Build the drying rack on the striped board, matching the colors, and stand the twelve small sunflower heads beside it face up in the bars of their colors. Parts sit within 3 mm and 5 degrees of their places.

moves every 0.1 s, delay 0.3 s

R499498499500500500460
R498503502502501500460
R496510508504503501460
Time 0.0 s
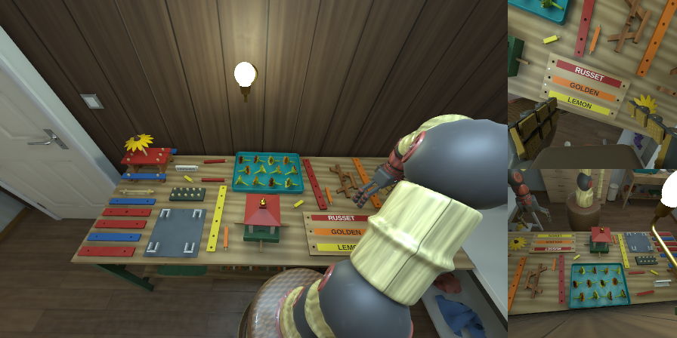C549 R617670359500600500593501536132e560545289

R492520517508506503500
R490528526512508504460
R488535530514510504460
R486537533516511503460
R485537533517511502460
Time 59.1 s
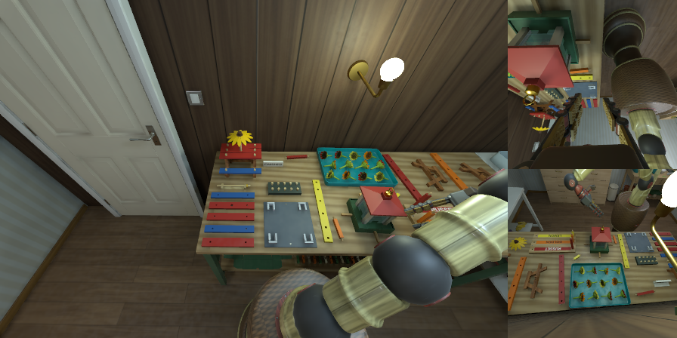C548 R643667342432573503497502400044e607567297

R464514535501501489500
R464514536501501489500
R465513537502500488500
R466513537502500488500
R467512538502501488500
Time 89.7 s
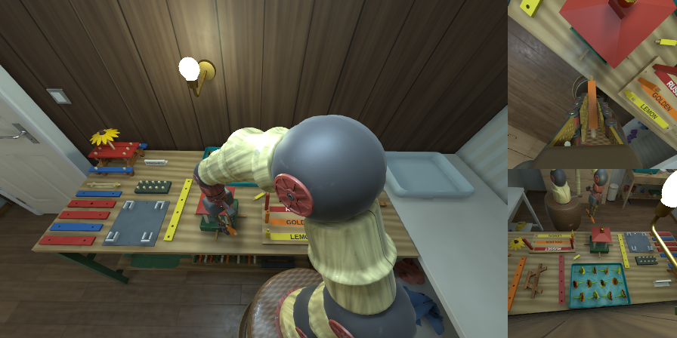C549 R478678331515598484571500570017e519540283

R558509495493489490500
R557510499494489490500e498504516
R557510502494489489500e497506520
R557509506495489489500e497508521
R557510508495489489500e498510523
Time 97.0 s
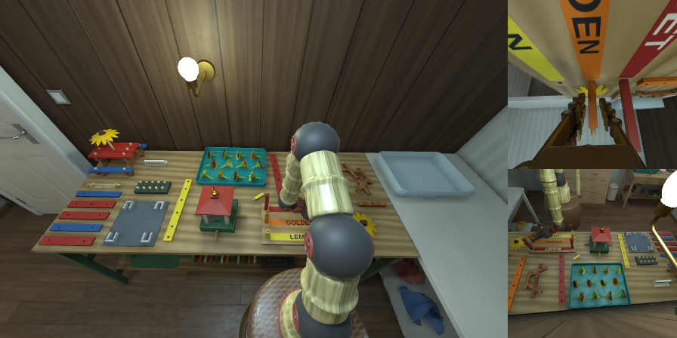C549 R594715361587549499501501600032e535579337

R478485503501499504512
R467480508500497508500
R463483512499495512500
R465489516499494515500
R470496518499494517500
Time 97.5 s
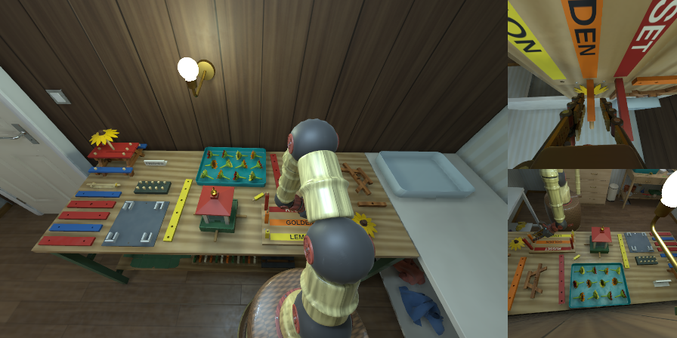C549 R585710363584554501499500600032e530572332

R474499519499493518500
R475500520498493518500
R475500519497493518500
R474500518497493518500
R474500518497493518500
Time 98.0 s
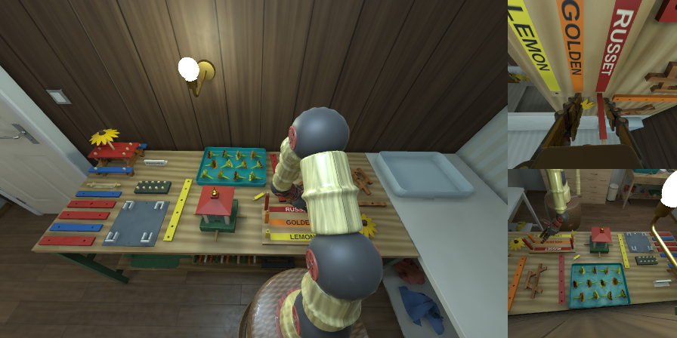C549 R568707373564576508487500599044e530560322

R475500518497493518500
R475500519496493518500
R474500519496493517500
R475500519495493517500
R475500519495493517500
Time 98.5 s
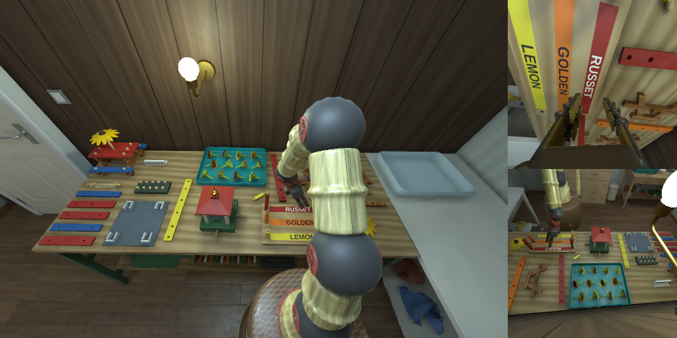C549 R554708383536593509474501597044e534554321

R475500519495493518500
R474500518494493517500
R474499518494492517500
R474499518493492517500
R474499518493493517500
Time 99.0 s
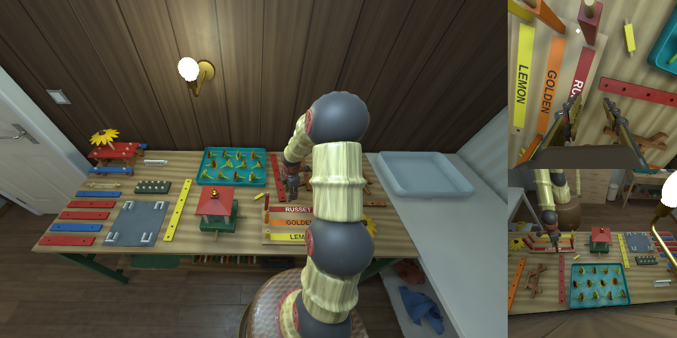C549 R539709394503600500461501592044e537556328

R473499518493493517500
R474499518492493517500
R475500517492493516500
R475502515492494515500
R475505512493495513500
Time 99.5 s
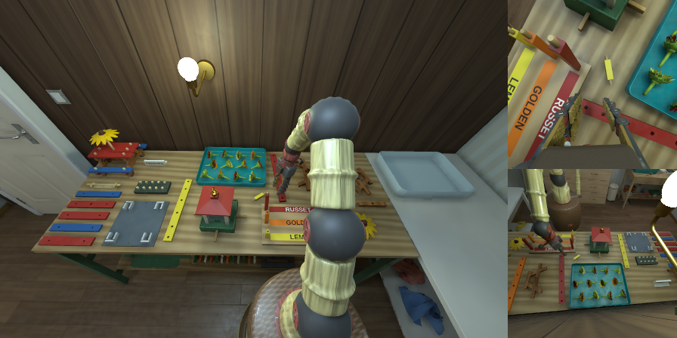C549 R526709403477596486450501586044e540566339

R478509508494496510500
R483511502496497507500
R488510498498498504500
R493507497
R497503498
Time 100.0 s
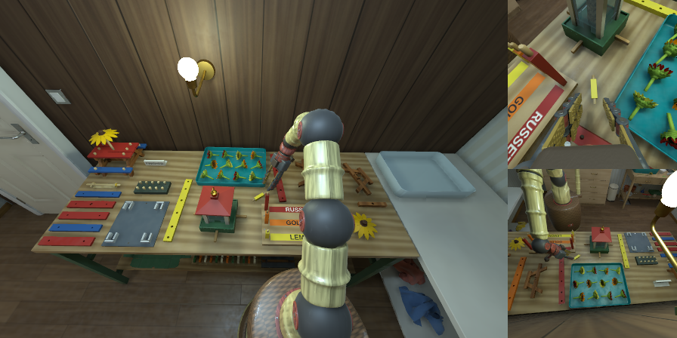C549 R515713408461587471442501581044e540580350

R499501498
hold
R499499499
hold
hold
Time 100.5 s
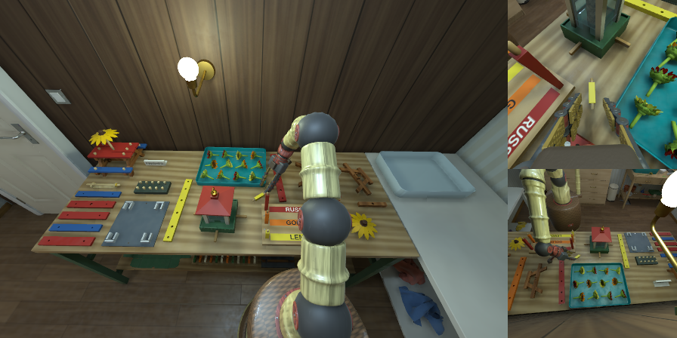C549 R513715408460587471441500581044e540582352

R496506496500500500488
R492514493
R489519490
R489519491
R491516492501501500500
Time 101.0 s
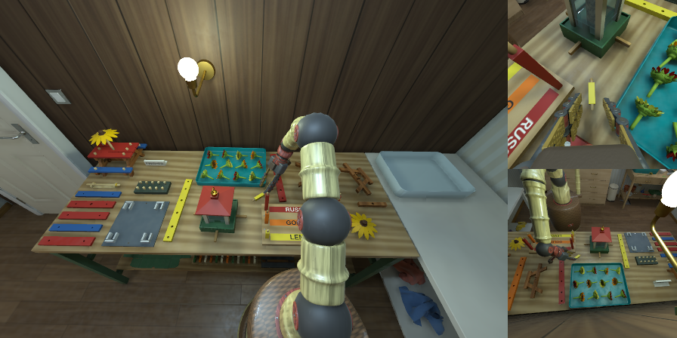C549 R511719407460587470441500581044e539583353

R494510494
R497504496
hold
hold
R499499499500500500475
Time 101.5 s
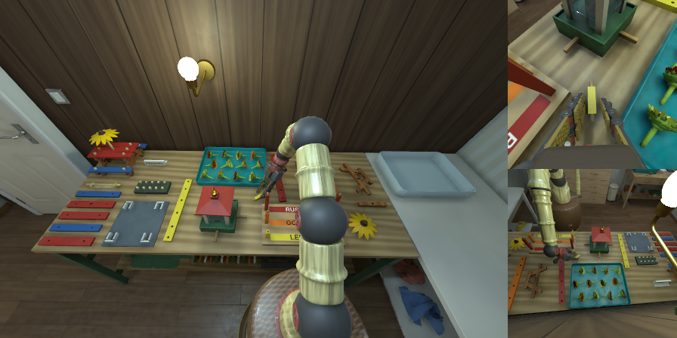C549 R507726404460587471442500581032e537586354

hold
hold
hold
hold
hold
hold
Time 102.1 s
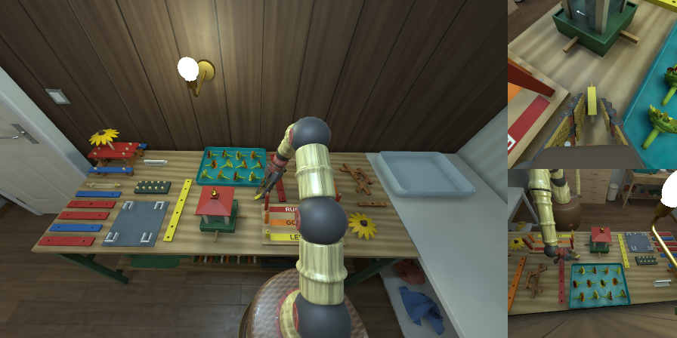C549 R507727404459587471442500581026e537586354

hold
hold
hold
R500489499
R500478499
R504466498502502497500
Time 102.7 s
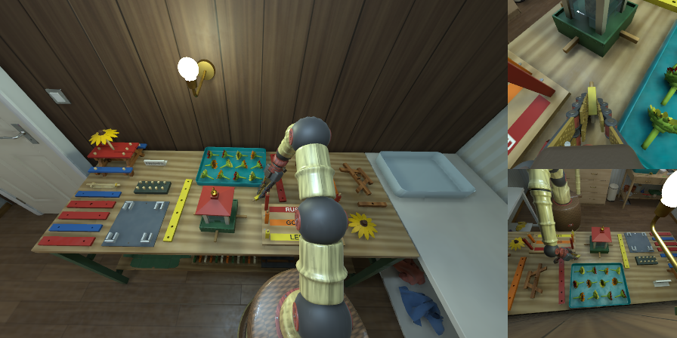C549 R507727404459587471442500581017e537586354

R509462496504503493500
R520468493507505489500
R532480490508506486500
R540488489509507485500
R544491489508507484500
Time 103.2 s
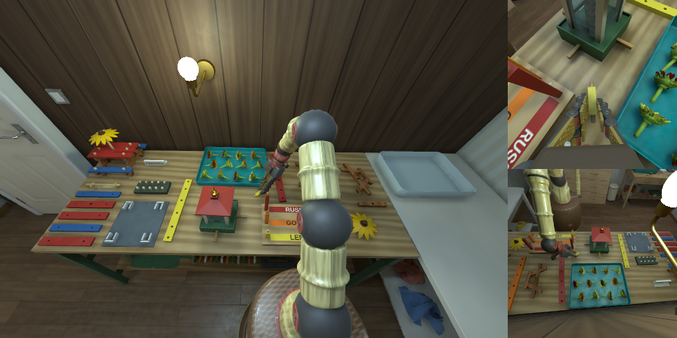C549 R512712403467592479446500584017e537572344

R545493487508507483500
R545494486508507483500
R543494482507507483500
R542494479506507482500
R540494476506507482500
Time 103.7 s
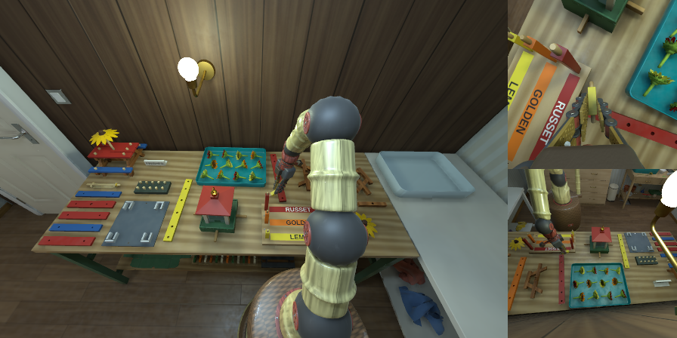C549 R532708398489599496456499590017e539558330

R538494473506507482500
R536494471506507482500
R535495469505508482500
R534495466504508481500
R533494465504507481500e494501491
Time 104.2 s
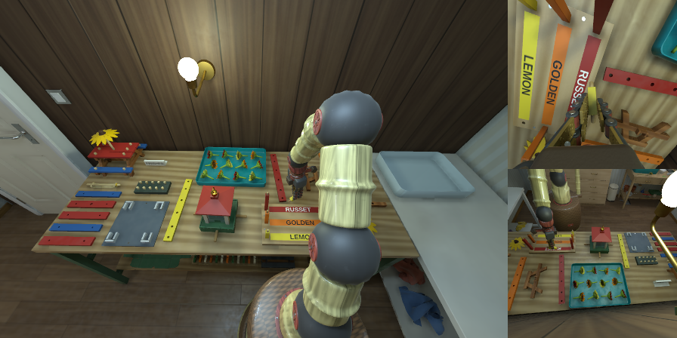C549 R556705385523597508469499595017e539551319

R532494463504507481500
R531495463503508481500
R530496462503508481500
R530496462502508481500
R530497463502507481500
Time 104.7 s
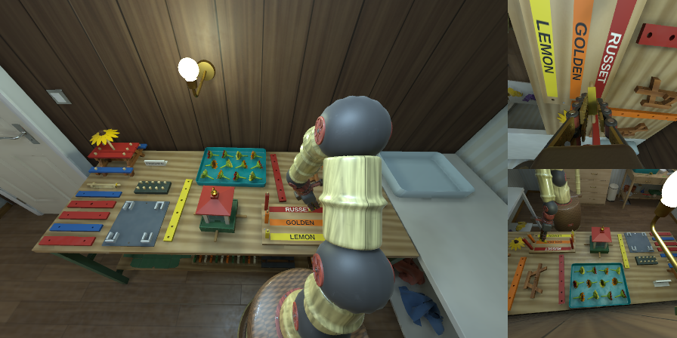C549 R572703368551585510481500598017e537551312

R528499464501507482500
R525502467501507482500
R522506472500507482500
R514513482500506486500
R507519491500504491500
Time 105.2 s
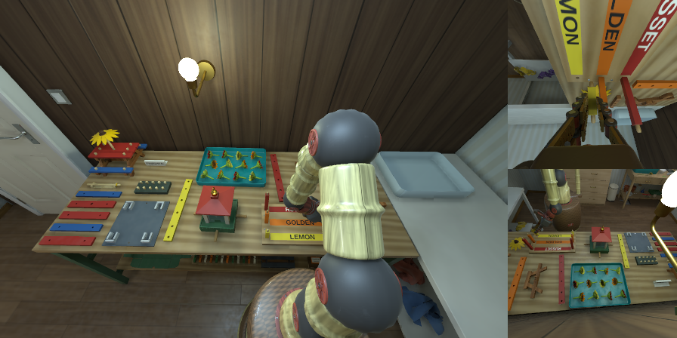C549 R588702350576564505494500600017e536559316

R502519496
R500514498
R500507498
R500503499
R500501500
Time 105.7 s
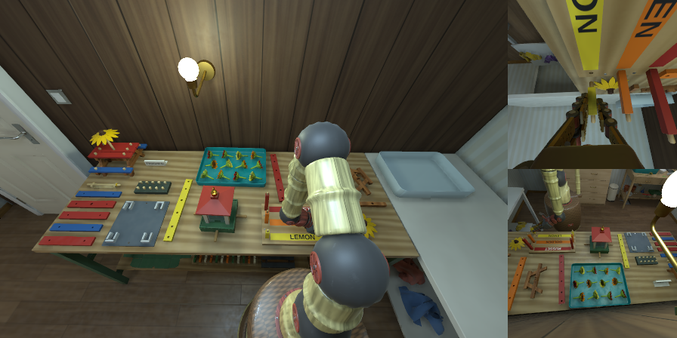C549 R593711343587549499501500600017e534573327

hold
hold
hold
hold
hold
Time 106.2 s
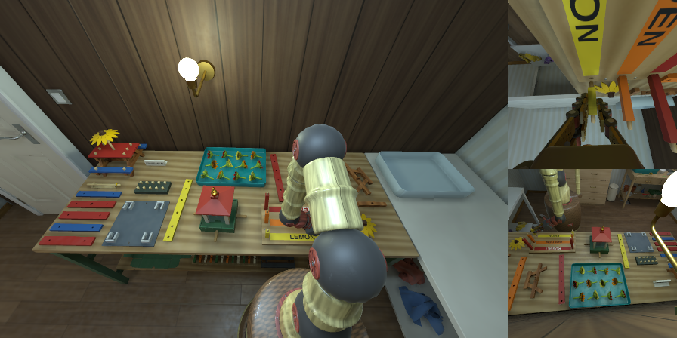C549 R593713343587550499501500600017e534574329

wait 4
R501500498
R501501498
R501502499501500500500
R501502499
R501503498
R500503498
R500503499
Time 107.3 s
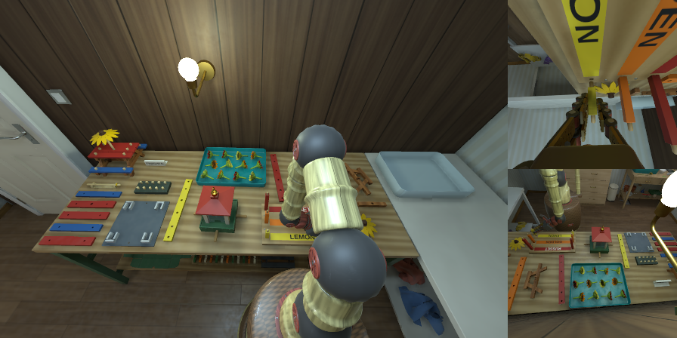C549 R593714343587550500501499600017e534575329

R500504499
R500504499
R500503499
R500503499
R500503499
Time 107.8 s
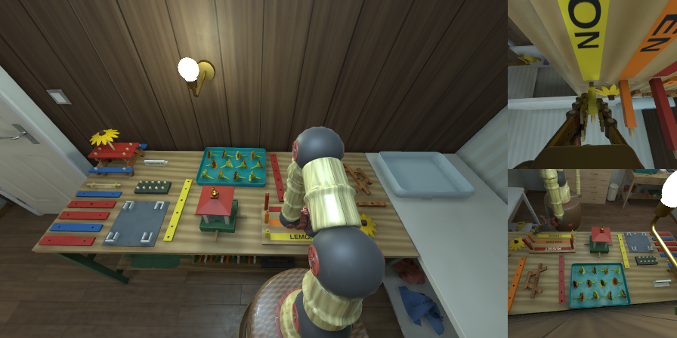C549 R593717343587550500501499600017e534578331

R500504499
R500504499
hold
hold
R500499499500500500500
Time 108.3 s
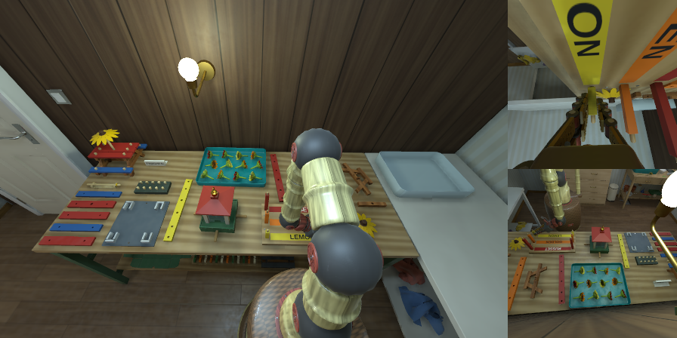C549 R593719343587550499501499600017e534580333

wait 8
R500499499500500500515
hold
hold
hold
hold
hold
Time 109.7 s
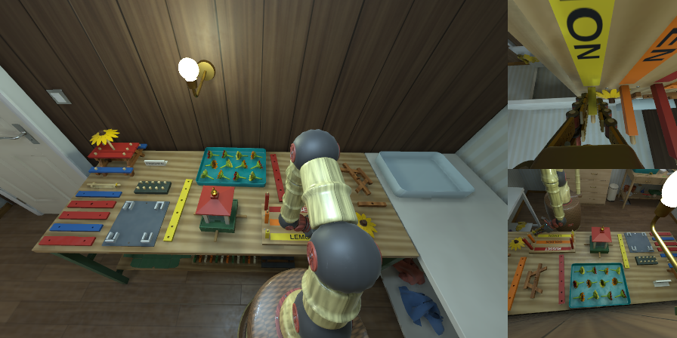C549 R593719343587549499501499600018e534581333

R500498499
hold
R496495499
R489491500501500501500
R480485505501502502530
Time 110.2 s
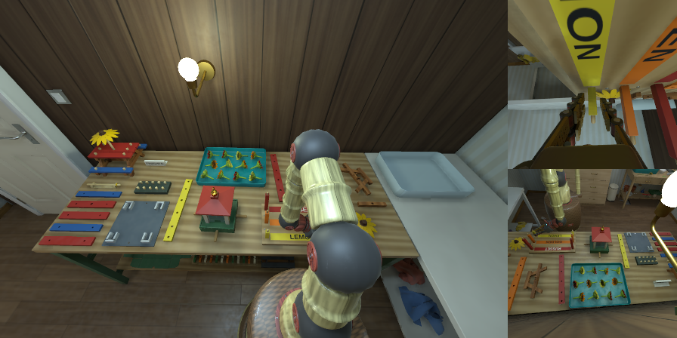C549 R593719343587549499501499600032e534581333

R471480512500506504500
R469480523500510507500
R473487530501513510500
R479494534502515511500
R483497535502515511500
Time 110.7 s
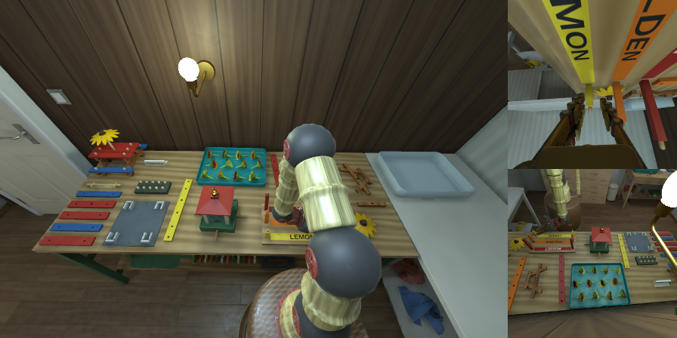C549 R582712348584554493509499600032e528572329

R484498535503515511500
R484497535504515511500
R483497535505515510500
R483497534505515510500
R483498534505515510500
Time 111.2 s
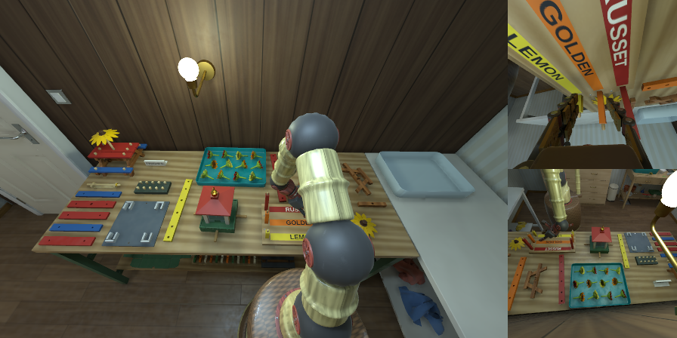C549 R571710366567570475536499593062e530569333

R483497534506515510500
R483497534507515509500
R483497534507515509500
R482497534507515508500
R483497534508515508500
